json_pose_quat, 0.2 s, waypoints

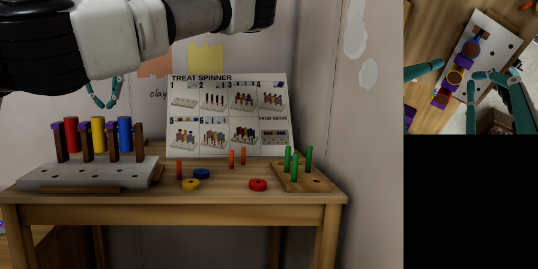R 391 -120 195, -1 10 -99, -100 -8 0, 39, tips 0 -61 200, 8 4 200, -7 5 200. Camera -298 -439 287, 97 9 -24, 9 -100 -1
{"arm": {"position": [0.391, -0.120, 0.195], "rotation": [0.036, -0.735, 0.676, 0.037], "gripper": 0.039, "thumb": [0.000, -0.061, 0.200], "index": [0.008, 0.004, 0.200], "middle": [-0.007, 0.005, 0.200]}}

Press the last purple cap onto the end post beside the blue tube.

{"arm": {"position": [0.391, -0.121, 0.202], "rotation": [0.036, -0.735, 0.676, 0.038], "gripper": 0.041, "index": [0.008, 0.004, 0.199]}}
